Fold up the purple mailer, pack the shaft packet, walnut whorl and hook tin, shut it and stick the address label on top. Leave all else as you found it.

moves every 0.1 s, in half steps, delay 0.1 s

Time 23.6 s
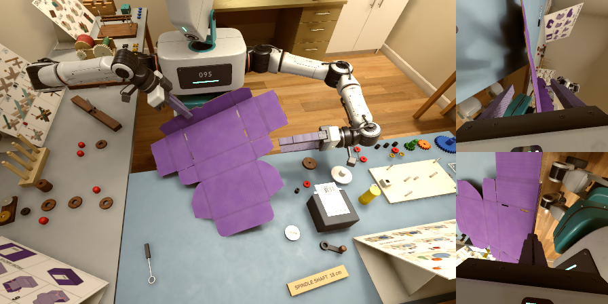C554 R463647395554583512479500598002e355611399 L541654365404528506472412461100e605632436

L441512513508526510500
L442512511508524510500e475506449
R501500498 L454510510506518509500e478504459
L468506506503514507500e483506471
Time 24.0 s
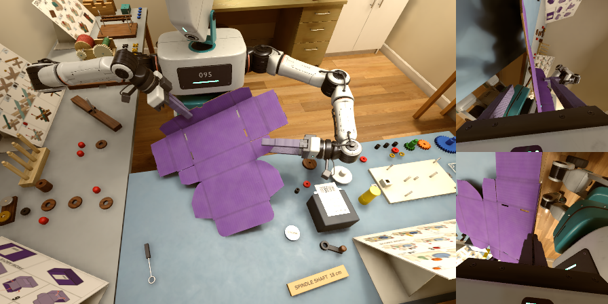C554 R463647395555583512479500598002e354611399 L528657368405519525472412461100e600635426

Re498494503 L484504504e491508485
hold
hold
hold
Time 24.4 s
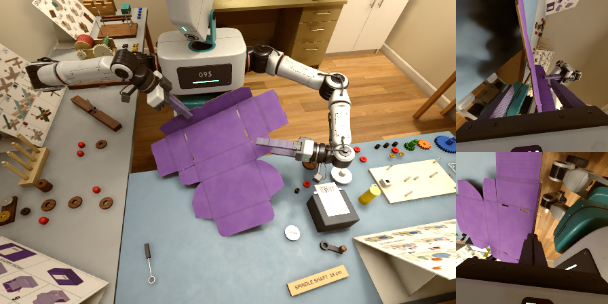C554 R463647395555583511479500598002e354610400 L525657369406517530472412461100e598636422

L500500500500500500460
L500500500500500500460
L500500500500500500460
hold
L500500500500500500460
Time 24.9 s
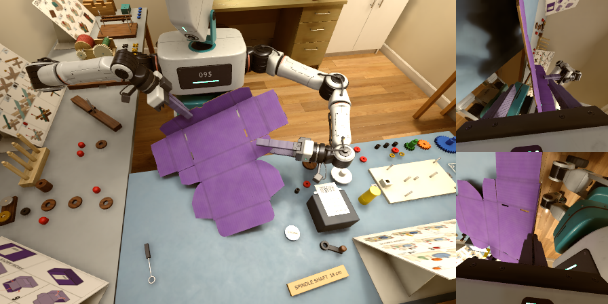C554 R463647395555583512479500598002e354610400 L525657369406517530472412461079e598636422

L500500500500500500460
L500500500500500500461
hold
hold
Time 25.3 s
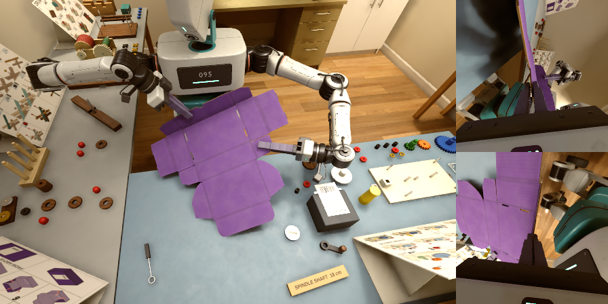C554 R463647395555583512479500598002e354610400 L525657369406517530472412461003e598636422

hold
R501502498 L499502497498502496500
R503516488501500505500 L497512482483512482500
R507530476501498510500 L495522466464524466500
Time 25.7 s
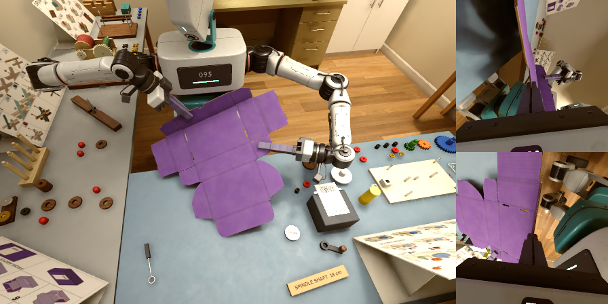C554 R463648395554583511479500598002e354610400 L525658368407520531469412463002e598636422

R509538470503500511500 L493526461456524457500
R509538470503500511500 L494526464453518455500
R509534470501500510500 L494526468450512455500
R509536470500500512500 L494528471450508455500
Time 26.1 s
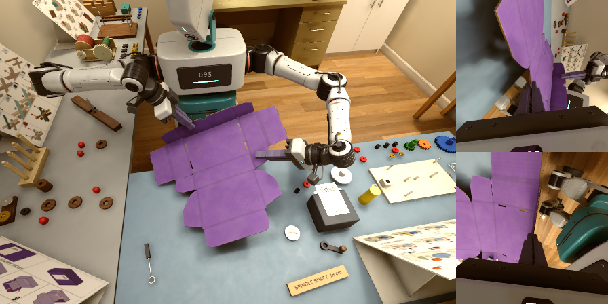C554 R465656388545588514478496597002e361610393 L523663360424557532439421498002e590628412

R511536471501500510500 L495528474449502457500
R511536471501500510500 L495528478447496460500e522458537
R511534471500500512500 L495528478449490461500
R511532471498500511500 L496528479450484463500
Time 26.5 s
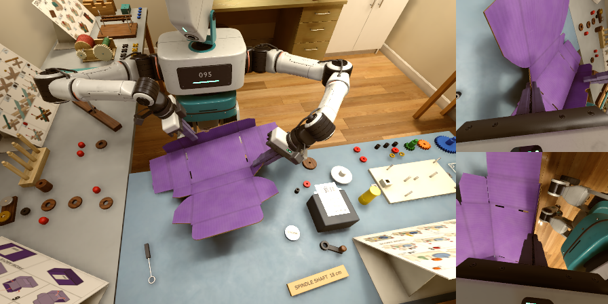C554 R467664382537592515477493597002e368610387 L522669354449586504417449523002e592618416

R511532471499500509500e532492482 L496528479454480467500
R511530471501500510500e533496480 L496526479458478469500
R512528470501500510500e534502479 L497526477458474472500
R510530469499500509500 L498530480459470475500
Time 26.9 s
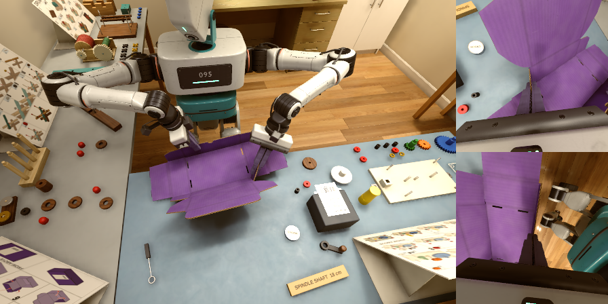C554 R469671375529594516478490597003e375609382 L521676350474590466404480520002e595611422

R510530469499500509500 L498530480460466478500
R509530470499500509500 L498530480459466482500
R508526475499500509500 L496526484463470487500
R506522483499502506500 L497522489466476491500
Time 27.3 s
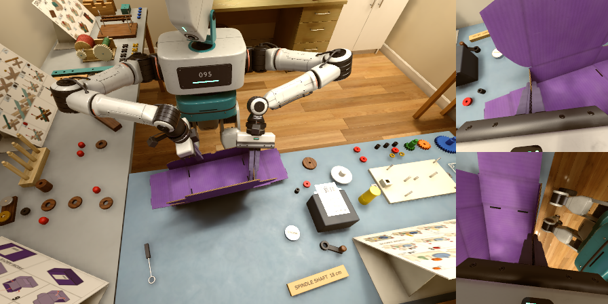C554 R471678368523596518478487597003e383611377 L520683346501577436400498497002e589608416

R505518489497502505500 L497518493469482493500
R504516490498500503500 L498516496473486495500
R504514493500500504500 L499516497474488496500
R503514495498500503500 L498518499474490496500
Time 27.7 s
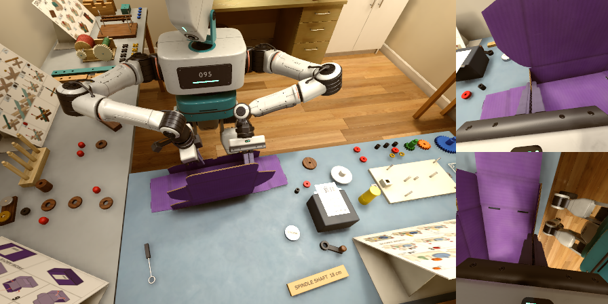C554 R472682366519597517479488597002e387612375 L520687345514561422401501483002e580615405

R501510503487500499500 L497518501482494496500
R498506508477500495500 L497518501488498497500e478520482
R499500506486500496500 L499518502
hold
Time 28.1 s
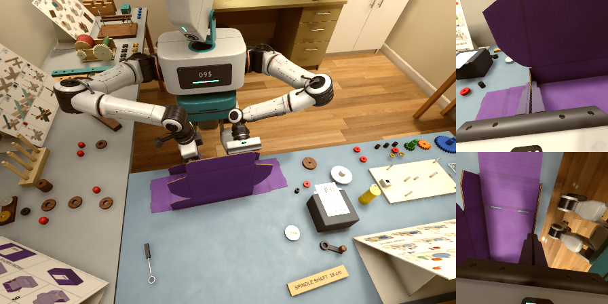C554 R472684366520598505480499598002e386611376 L519689345518549414402499479002e574621399

hold
R500500500500498500532
hold
hold
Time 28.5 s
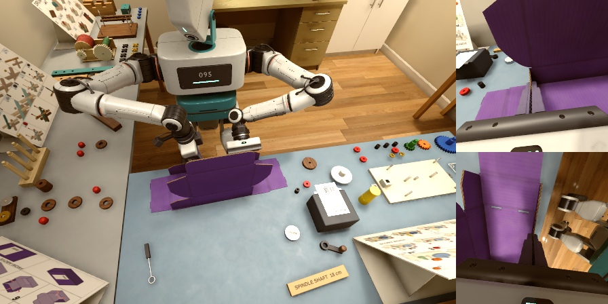C554 R472684366520598505480499598002e385611376 L519689345518549414402499479002e574621399

hold
hold
hold
R501500498500500500540
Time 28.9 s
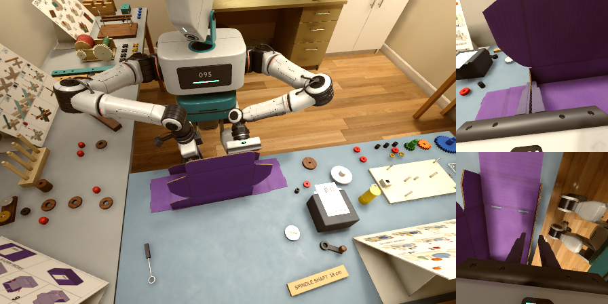C554 R472684367520598505479499598034e385611377 L519689345518549414402499479002e574621399

R495478497500496493540
R484448492502488482540e449500523
R461444476503484476540e426514532
R439460458504482474533e418530539
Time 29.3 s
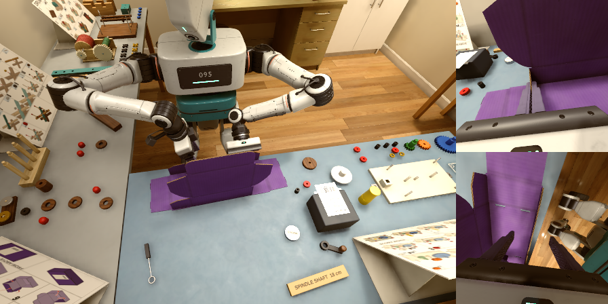C554 R469676365529596507473501596105e380610379 L519689345518549414402499479002e573621399

R421480442502482473500
R408492428502482473500
R409506419501484472500
R417518414501484472500
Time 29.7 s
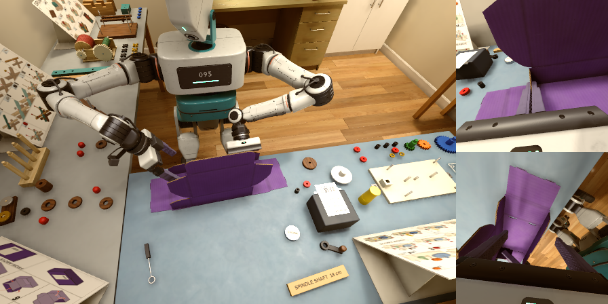C554 R451672352547587514461506592128e363619388 L519689345518549414402499479002e574621399

R428530414498484473500
R445538417497486475500
R478546444497490482500
R515554479e518516485
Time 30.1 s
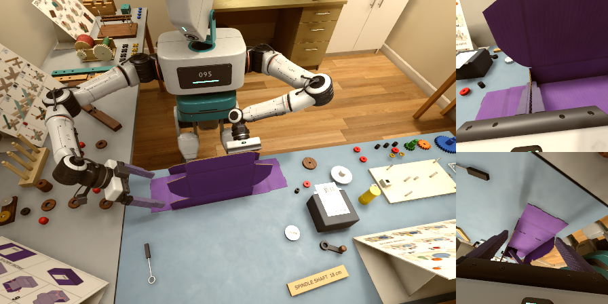C554 R436679334562576519454516587128e360629389 L519689345518549414402500479002e574621399

R533550499e511508490
R532538505
R516524517
R501510529
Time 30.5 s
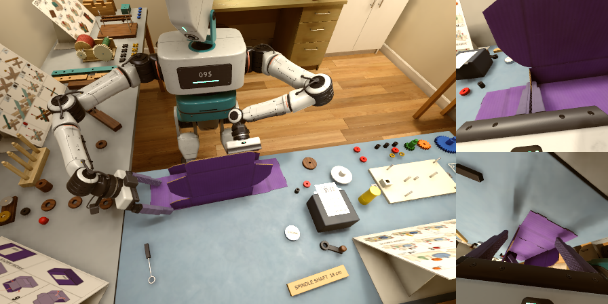C554 R442688334563575519453518586128e363633386 L519689345518549414402499479002e573621399

R498502538500494500500
R502500543500484500500
R510500541500474500500
R518500539502468501500
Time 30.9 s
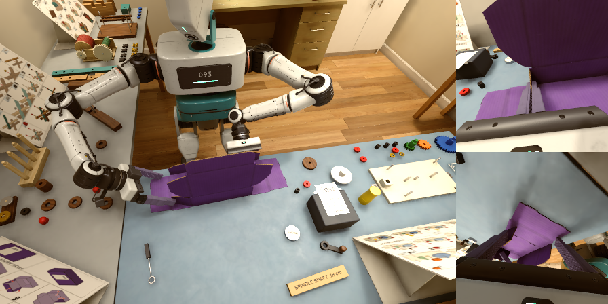C554 R442689343561576523447518583128e359633390 L519689345518549414402499479002e574621399

R519500538502476501500
R515502533500492500500
R513502524501514498500
R516500517503530499500
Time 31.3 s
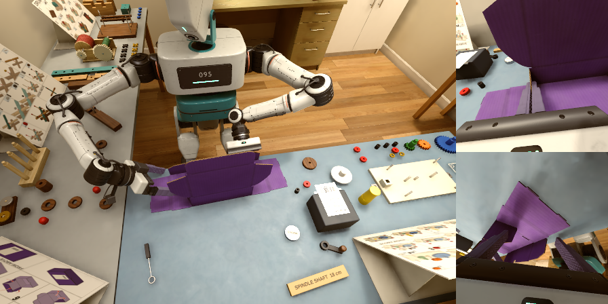C554 R446689351558576530438518576128e361633388 L519689345518549414402500479002e573621399

R510500499500532500500
R505500477500528500500
R502502462501526498500
R505502454500526500500e501494498
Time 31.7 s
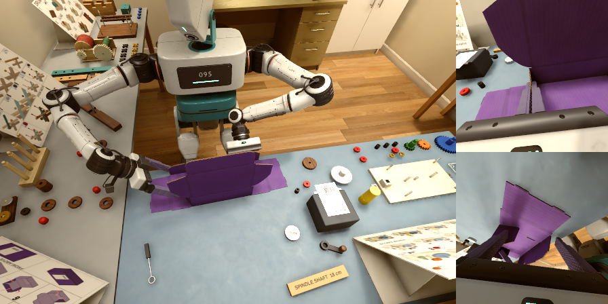C554 R448689349564575516457518589128e355633394 L519689345518549414402499479002e574621399

R511500455500526500500e504492493
R519500458500524500500e509494494
R526502462500520500500e514498485
R533500466500514500460e519498481
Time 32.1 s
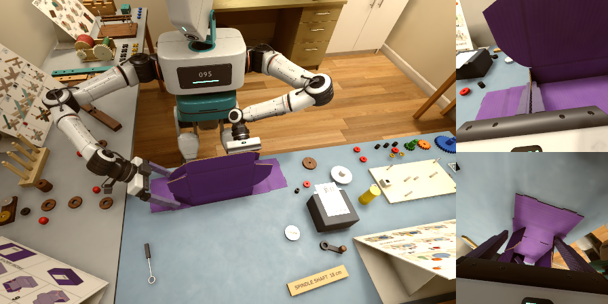C554 R450689339565575504474517595128e356632393 L519689345518549414402499479002e573621399

R522500499500508500460e501498498
R503500542498504499460e477492526
R495502546e473496528
R497502520500500500460
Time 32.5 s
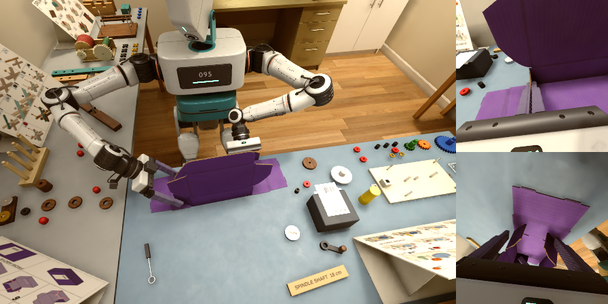C554 R454689343566575500480518596112e356631393 L519689345518549414402500479002e573621399

R501502503502498501460
R501500498502498501476
hold
R503502499501500498515
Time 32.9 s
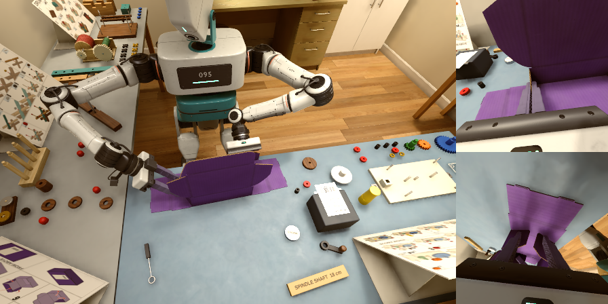C554 R453689344565576500479518596058e355631394 L519689345518549414402500479002e573621399

R515502502
R534502506500500500533
R547502508
R550502507500500500539
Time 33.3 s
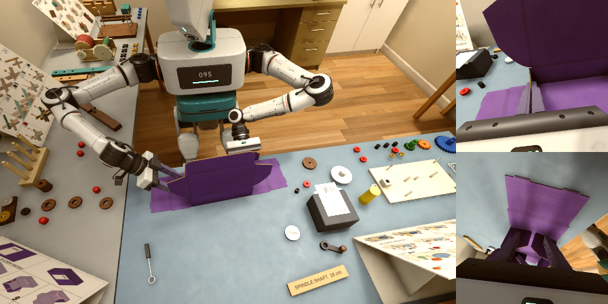C554 R458689345566575500479518596075e356631393 L519689345518549414402500479002e573621399

R550500510
R547500508
R540500508
R530500504500500500504
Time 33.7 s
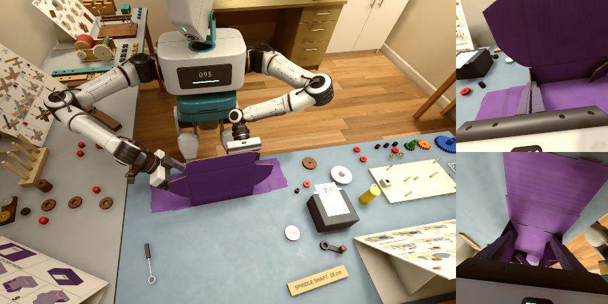C554 R467689346565576500479518596103e361631388 L520689345518549414402500479002e574621399

R525500501
hold
hold
R512500500499500497490
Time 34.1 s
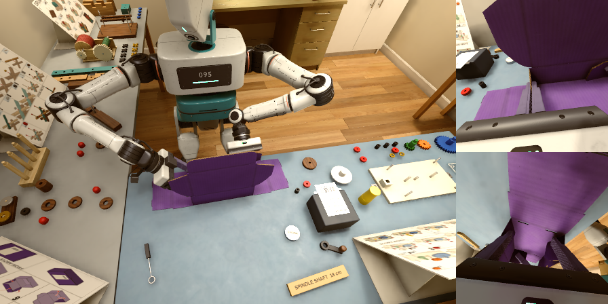C554 R469689346565576500479517596105e363630387 L520689344519548414402500479002e574621399

R482496496499500497490
R439492489499500497490
R402490475487482502460e459500540
R393486468470456503460e469498532
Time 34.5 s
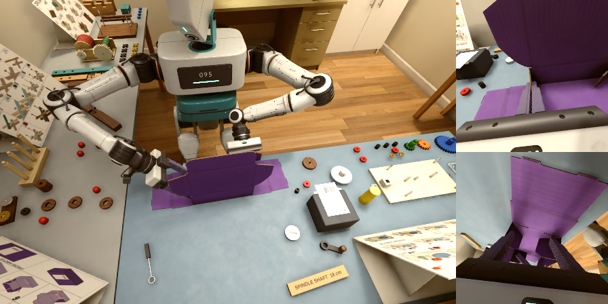C554 R460688345565576501477519596095e359631390 L520689344518548414402499479002e574621399

R396486462460440504460
R398492456456430503460
R405504444454426502460
R414514433454424502460
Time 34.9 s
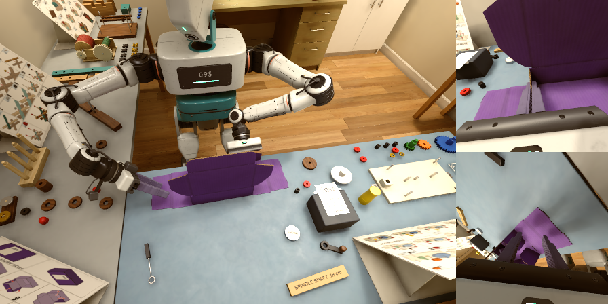C554 R438685336562578506438544565055e354632395 L520689344518548414402499479002e574621399

R430518438461436502460
R449516453471452501468
R470512472483470501500
R488506488
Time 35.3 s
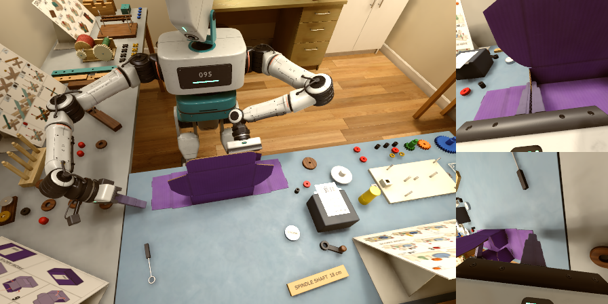C554 R424688325558580512419556520000e361634388 L520689344518548414402499479002e574621399

hold
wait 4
R499502497
hold
R499502497
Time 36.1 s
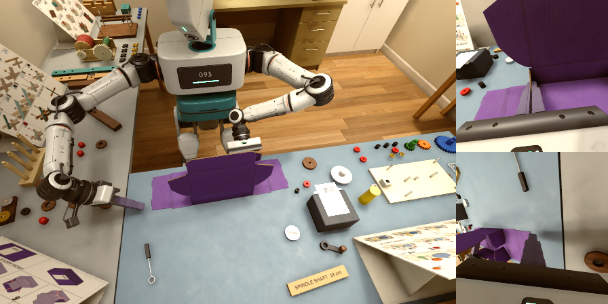C554 R423688324558581512419555517000e362634387 L520689344518548414402499479002e574621399

hold
hold
L498516503504504500500
L498516503504508500500
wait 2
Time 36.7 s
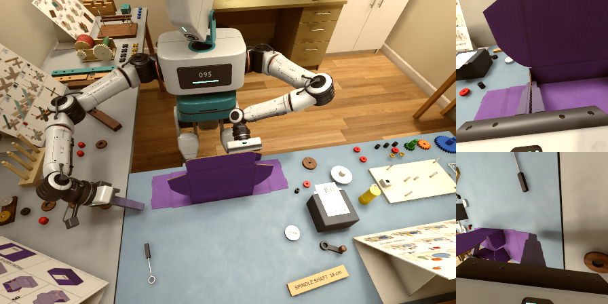C554 R423688324558581512419555518000e362634387 L520689344517549414402499481002e575621399

hold
hold
hold
R495514516500504500500 L502510504504504505500
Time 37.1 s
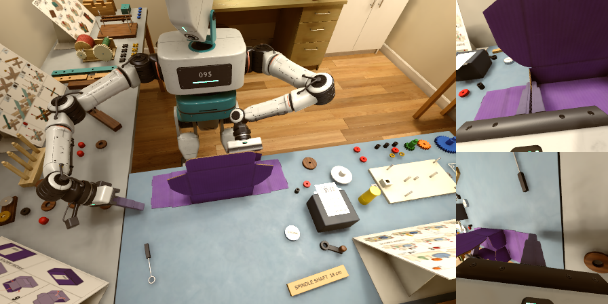C554 R423688324558581512419555518000e362634387 L519689344516548414402499482002e575621400

R491524530502510501500 L503504502503506511500
R495520523 L503498502501504514500
R506512509 L503490502501502514500
R521508504 L504492500502500513500
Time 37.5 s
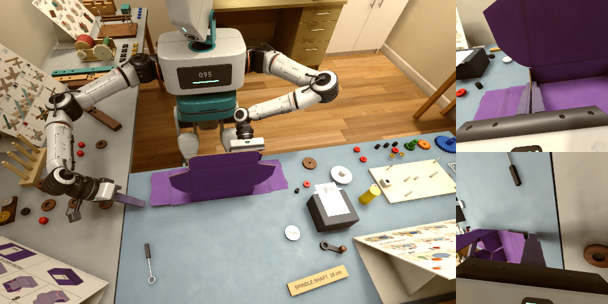C554 R422692328558581510419555522000e357635392 L520689345510549413401493484002e580621403

R534504506e505496496 L503496499500500507500
R542500507e507492493 L500498500
R544494508 L500500500
R529484506497496498500 L500506500499500497500
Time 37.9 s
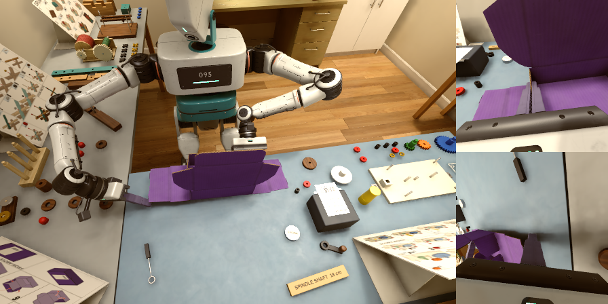C554 R429693329558581510419555522000e358635390 L520687345507550414402489485002e583621406

R517470503492490498500 L494508499498500492500e479498480
R513462501491486499500 L489512498499500490500
R517458503489486498540 L492514498501500491500
R524456503490488496540 L498516499501502491500
